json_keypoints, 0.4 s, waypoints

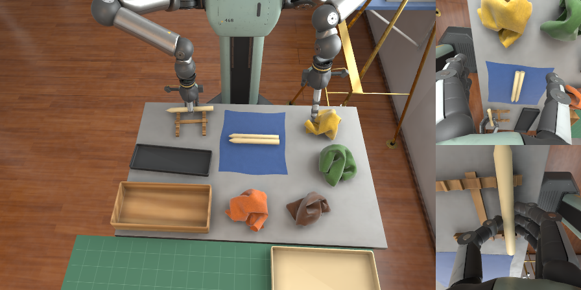R 405 -208 812, 0 0 -100, -100 -8 0, 17, tips 0 -17 144, 23 17 147, 0 17 147, -23 17 146. L 483 252 976, 1 0 -100, 100 0 1, 126, tips 0 76 145, 23 -74 147, 0 -74 147, -23 -74 147. Base. Camera 1269 -16 1870, -54 -6 -84, -5 100 -4
{"right": {"points": [405.3, -207.4, 931.7, 423.1, -206.0, 811.6, 386.5, -209.0, 811.7], "thumb": [0.0, -17.5, 144.4], "index": [23.0, 17.2, 146.7], "middle": [0.0, 16.9, 146.7], "ring": [-23.0, 17.1, 146.2]}, "left": {"points": [482.2, 251.6, 1095.5, 556.4, 252.2, 976.2, 410.3, 252.1, 974.9], "thumb": [0.0, 75.7, 144.9], "index": [23.0, -74.1, 146.5], "middle": [0.0, -74.1, 146.5], "ring": [-23.0, -74.1, 146.5]}, "base": [0.0, 0.0, 0.000]}

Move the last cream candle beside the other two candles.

{"right": {"points": [405.1, -207.4, 934.3, 415.4, -206.5, 814.3, 393.8, -208.4, 814.4], "thumb": [0.0, -7.5, 140.2], "index": [23.0, 11.3, 144.4], "middle": [0.0, 11.3, 144.7], "ring": [-23.0, 12.1, 145.2]}, "left": {"points": [482.0, 251.4, 1095.7, 556.1, 251.9, 976.4, 410.0, 251.8, 975.1]}}
